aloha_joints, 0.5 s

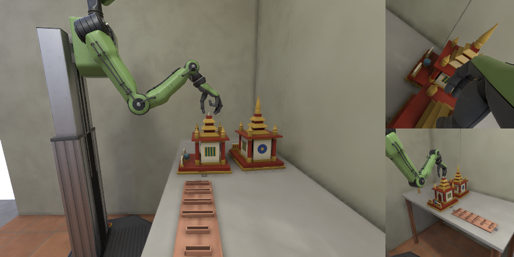R joints 23 4 106 -97 10, 558 -180 270, -8 5 -100, 98 -17 -8, 42, tips 15 18 124, 24 75 125, 7 75 125, -10 40 66. Torso joints 857. Base. Camera 277 -1004 354, 22 96 -19, 97 -23 -3
[0.395, 0.062, 1.851, -1.686, 0.181, 0.44, 0.015, 0.018, 0.124, 0.024, 0.075, 0.125, 0.007, 0.075, 0.125, -0.010, 0.040, 0.066, 0.857, 0.000, 0.000, 0.000]

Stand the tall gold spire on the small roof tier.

[0.395, 0.058, 1.852, -1.686, 0.181, 0.44, 0.015, 0.018, 0.124, 0.023, 0.074, 0.125, 0.007, 0.076, 0.125, -0.010, 0.040, 0.066, 0.857, 0.018, 0.001, 0.174]
